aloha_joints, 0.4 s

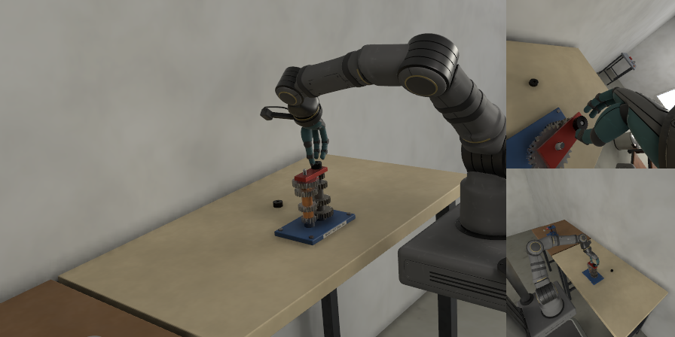R joints 94 -41 98 103 4 67 83, 449 61 165, 0 1 -100, 22 -97 -1, 30, tips 12 18 104, 21 60 105, 5 61 105. Torso joints 541. Base. Camera -443 1202 624, 66 -69 -31, -74 -66 -11
[1.637, -0.710, 1.705, 1.794, 0.075, 1.162, 1.455, 0.37, 0.012, 0.018, 0.104, 0.021, 0.060, 0.105, 0.005, 0.061, 0.105, 0.541, 0.000, 0.000, 0.000]

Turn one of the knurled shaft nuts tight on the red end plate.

[0.904, -0.237, 1.082, 2.185, -0.172, 0.500, 0.631, 0.39, 0.012, 0.017, 0.104, 0.020, 0.060, 0.105, 0.005, 0.061, 0.105, 0.541, 0.000, 0.000, 0.000]
